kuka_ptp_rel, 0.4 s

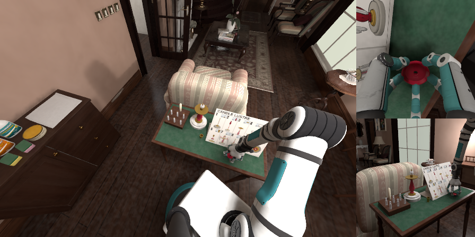R joints -17 52 115 0 12 -149, 474 127 785, 0 0 -100, -97 26 0, 51, tips 0 -33 146, 32 -10 146, 19 27 146, -20 28 146, -32 -11 146. Torso joints 771. Base. Camera -5 237 1705, 40 38 -83, 69 -73 0

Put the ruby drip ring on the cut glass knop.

PTP_REL {A1 -4.89, A2 -9.18, A3 1.06, A4 -0.28, A5 8.13, A6 5.17}
GRIP(36.3)
